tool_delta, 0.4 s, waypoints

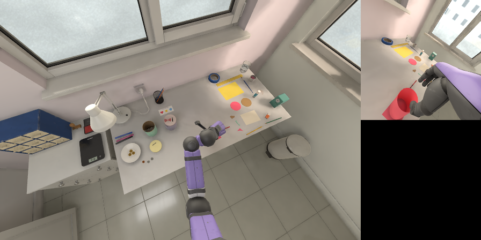R 205 714 250, 0 99 17, 83 -9 55, 48, tips 15 14 122, 21 78 123, 4 76 123, -12 79 120, -28 82 106. Base. Camera 969, 0 92 40, 100 0 0

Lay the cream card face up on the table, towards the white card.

R554433494501512467478t500511500i500488500m500489500r500486500l500485502
